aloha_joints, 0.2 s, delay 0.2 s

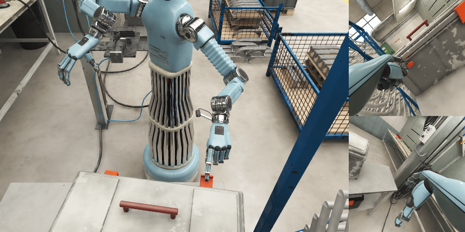R joints 104 31 -72 86 -121 85 -102, 592 87 411, 0 0 -100, 100 0 0, 108, tips 16 23 126, 25 155 127, 7 155 127, -11 156 122, -28 156 103. L joints -11 54 29 94 30 -46 27, 437 665 204, 22 16 -96, -78 -57 -27, 0, tips 35 -118 86, 32 -170 125, 6 -63 69, -9 -58 64, -21 -58 56. Torso joints 549. Camera 967 988 1012, -52 -52 -68, -70 71 0
[-0.186, 0.941, 0.510, 1.644, 0.524, -0.796, 0.467, 0.00, 0.035, -0.118, 0.086, 0.032, -0.170, 0.125, 0.006, -0.063, 0.069, -0.009, -0.058, 0.064, -0.021, -0.058, 0.056, 1.810, 0.534, -1.248, 1.502, -2.117, 1.477, -1.776, 1.00, 0.016, 0.023, 0.126, 0.025, 0.155, 0.127, 0.007, 0.155, 0.127, -0.011, 0.156, 0.122, -0.028, 0.156, 0.103, 0.549]

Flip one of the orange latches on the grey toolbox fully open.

[-0.191, 1.011, 0.534, 1.711, 0.559, -0.897, 0.514, 0.00, 0.035, -0.118, 0.086, 0.032, -0.163, 0.130, 0.006, -0.062, 0.069, -0.009, -0.057, 0.064, -0.021, -0.058, 0.056, 1.810, 0.534, -1.248, 1.502, -2.117, 1.476, -1.776, 1.00, 0.016, 0.023, 0.126, 0.025, 0.155, 0.127, 0.007, 0.155, 0.127, -0.011, 0.156, 0.122, -0.028, 0.156, 0.103, 0.549]
